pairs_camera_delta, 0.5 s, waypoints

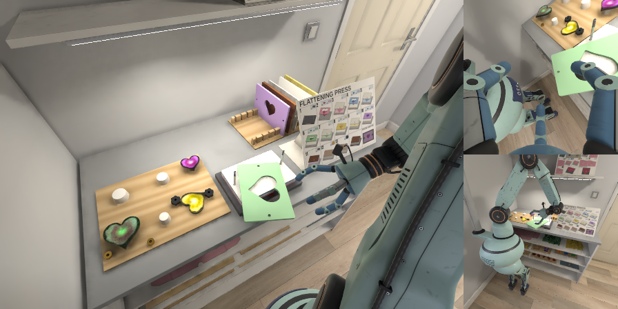R 215 112 591, -83 50 25, 30 2 96, 104, tips 0 -60 147, 52 30 147, -52 30 147. Base. Head -27 46. Camera 1561, 0 -69 -72

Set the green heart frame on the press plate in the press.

position x=-40 y=+8 z=-10 rotation rx=+21.4 ry=-7.4 rz=-33.5 grip=+1 thumb thumb_x=+0 thumb_y=+0 thumb_z=+0 index index_x=+0 index_y=+0 index_z=+0 middle middle_x=+0 middle_y=+0 middle_z=+0 | head pan=+0.0 tilt=+0.1
